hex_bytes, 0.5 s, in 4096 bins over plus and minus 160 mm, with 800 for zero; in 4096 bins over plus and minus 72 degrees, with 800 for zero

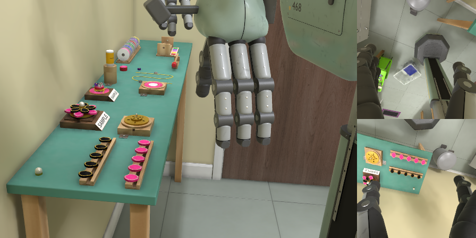R -23 139 829, 0 100 0, 24 0 -97, 126, tips 0 -76 145, 23 103 129, 0 74 147, -23 103 129. L 60 179 469, 0 100 0, -24 0 97, 126, tips 0 76 145, 23 -74 147, 0 -74 147, -23 -74 147. Base. Camera 488, 2 39 92, 100 -4 0

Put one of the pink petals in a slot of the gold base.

8177E17FB7FD7FE8000008008008008008008008008008008008008007EA81F7F180080080000080080080080080080080080080080080080084986E800
